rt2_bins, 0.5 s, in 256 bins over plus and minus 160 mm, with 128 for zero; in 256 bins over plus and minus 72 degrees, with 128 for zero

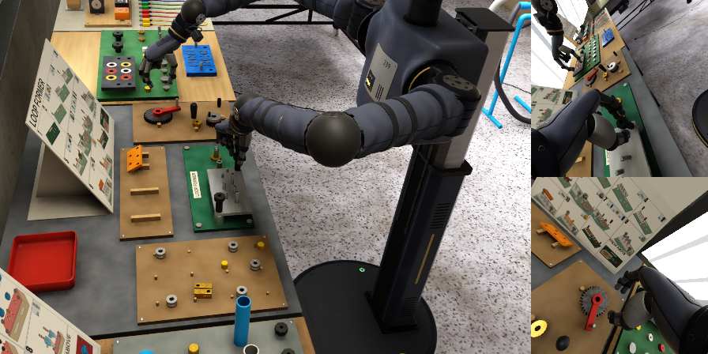R 620 -367 113, 0 0 -100, 99 16 0, 42, tips 15 18 124, 24 75 125, 6 75 125, -10 40 66, -21 39 60. L 450 -18 82, 0 0 -100, -14 99 0, 29, tips 15 -25 124, 23 -69 125, 6 -69 126, -10 -39 65, -21 -39 59. Base. Camera 685 1109 890, -21 -77 -60, -97 21 8

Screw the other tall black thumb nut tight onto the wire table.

0 128 128 128 128 128 128 145 128 128 128 128 128 128 128 128 128 128 128 128 128 128 128 127 128 128 128 128 190 179 128 128 128 128 128 128 128 128 128 128 127 130 128 128 128 128 128 128
